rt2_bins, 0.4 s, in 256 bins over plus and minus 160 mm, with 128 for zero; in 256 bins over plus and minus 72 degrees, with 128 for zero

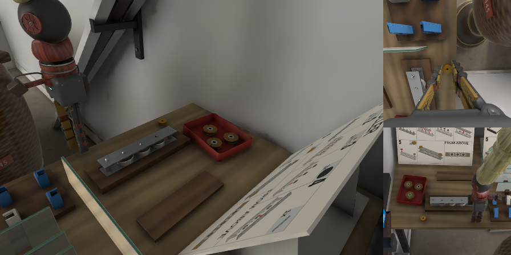R 363 112 52, 0 0 -100, -94 34 0, 24. Camera 790 -201 418, -32 76 -56, 91 42 5

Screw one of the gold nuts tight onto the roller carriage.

0 172 120 150 128 128 128 227
